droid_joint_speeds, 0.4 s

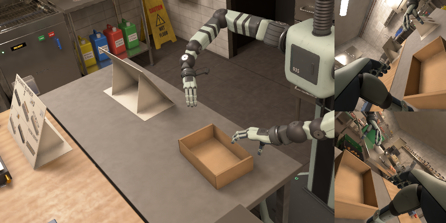R joints 113 77 54 106 14 -31 -104, 495 -241 185, 22 41 -88, 43 77 47, 81, tips 13 -11 103, 18 89 104, 3 90 105, -11 90 103. L joints 127 53 28 123 -12 3 -86, 486 109 187, 28 -38 -88, -52 71 -47, 81, tips 12 10 103, 17 -89 104, 3 -89 105, -10 -90 102. Torso joints 754. Base. Camera 1104 930 1090, -31 -76 -58, -87 46 -14

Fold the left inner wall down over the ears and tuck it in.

[0.01, 0.01, 0.00, 0.01, 0.01, 0.00, 0.00, 0.00, 0.000, 0.000, 0.000, 0.000, 0.000, 0.000, 0.000, 0.000, 0.000, 0.000, 0.000, 0.000, 0.01, 0.01, -0.01, 0.02, 0.01, 0.00, 0.00, 0.00, 0.000, 0.000, 0.000, 0.000, 0.000, 0.000, 0.000, 0.000, 0.000, 0.000, 0.000, 0.000, 0.000, 0.000, 0.000, 0.000]
